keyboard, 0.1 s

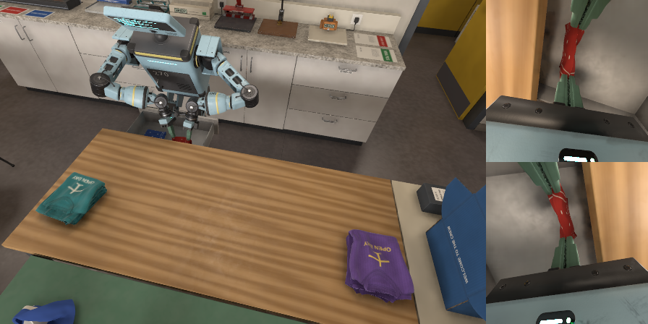R -371 1078 1169, 21 92 -32, -20 -28 -94, 1. L -277 1078 1152, -19 95 -24, 20 27 94, 2. Base. Camera 1865, 3 74 67, 100 -4 0

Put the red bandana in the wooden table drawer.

R> d2 f4 w8 x1 L> d2 f5 w8 x2
